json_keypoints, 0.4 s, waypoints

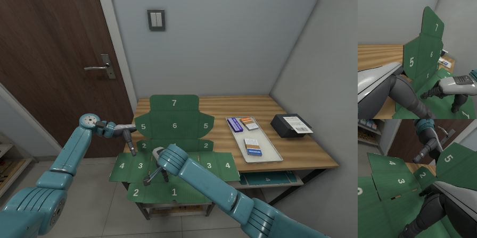R 459 59 13, -1 0 -100, 92 40 -1, 72, tips 16 -13 123, 15 106 123, 6 43 75. L 528 130 81, -54 -66 -53, -81 57 11, 96, tips 15 12 123, 22 -108 123, 4 -107 125. Base. Head -2 42. Camera 165 -4 550, 74 -3 -67, -4 -100 0
{"right": {"points": [460.7, 59.9, 132.6, 417.1, 40.8, 13.1, 501.7, 77.9, 12.0], "thumb": [15.7, -12.6, 122.9], "index": [14.8, 106.3, 123.4], "middle": [6.2, 43.2, 74.5]}, "left": {"points": [592.2, 209.1, 144.1, 480.5, 163.4, 87.4, 574.7, 96.9, 74.4], "thumb": [15.1, 12.3, 123.0], "index": [22.1, -107.9, 123.4], "middle": [4.3, -106.9, 125.4]}, "base": [0.0, 0.0, 0.000], "head": [-0.039, 0.737]}

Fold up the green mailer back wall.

{"right": {"points": [462.8, 59.7, 121.0, 421.9, 41.3, 3.1, 492.7, 72.4, -0.9], "thumb": [16.7, -10.4, 123.9], "index": [17.4, 101.6, 125.2], "middle": [6.1, 43.0, 74.2]}, "left": {"points": [600.9, 213.3, 116.9, 499.7, 142.2, 67.3, 605.2, 95.7, 54.4], "thumb": [15.1, 11.9, 123.1], "index": [22.7, -105.0, 124.4], "middle": [4.4, -106.7, 125.4]}, "base": [0.0, -0.2, 0.000]}
